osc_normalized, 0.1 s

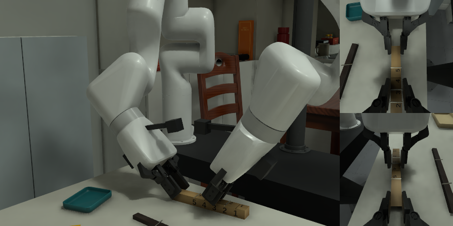R 402 -10 32, -14 71 -69, 98 19 0, 21. L 382 90 43, 10 -51 -85, -98 -19 0, 24. Camera 938 516 340, -69 -69 -21, -71 71 -1

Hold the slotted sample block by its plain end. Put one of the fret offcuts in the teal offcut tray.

[0.000, 0.000, 0.000, 0.000, 0.000, 0.000, 1.00, 0.015, -0.005, 0.031, 0.000, 0.000, 0.000, 1.00]
